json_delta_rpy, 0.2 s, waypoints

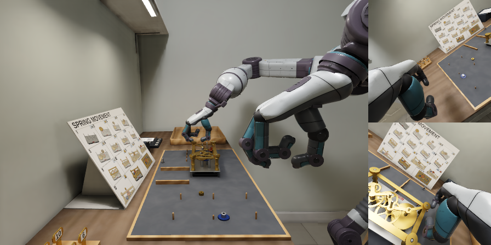R 764 -182 91, 0 0 -100, 100 1 0, 16, tips 24 33 133, 25 84 135, 9 54 93. L 636 473 208, 0 0 -100, -100 9 0, 19, tips 25 -31 133, 25 -85 136, 9 -55 92. Base. Camera 793 852 357, 3 -99 -16, -100 -2 -3

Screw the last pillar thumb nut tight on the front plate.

{"right": {"position": {"x": 24.7, "y": -3.1, "z": 0.0}, "rotation": {"roll": -0.1, "pitch": 0.0, "yaw": 0.0}, "grip": 0.13, "thumb": {"thumb_x": -0.1, "thumb_y": -0.1, "thumb_z": 0.0}, "index": {"index_x": 0.1, "index_y": -0.7, "index_z": -0.3}, "middle": {"middle_x": 0.0, "middle_y": 0.0, "middle_z": -0.4}}, "left": {"position": {"x": -0.1, "y": 0.1, "z": 0.2}, "grip": 0.15, "thumb": {"thumb_x": -0.2, "thumb_y": 0.2, "thumb_z": 0.0}, "index": {"index_x": -0.3, "index_y": 0.3, "index_z": -0.5}, "middle": {"middle_x": 0.0, "middle_y": 0.2, "middle_z": -0.5}}, "base": {"forward": -0.1, "left": 0.1, "turn_left": 0.0}}
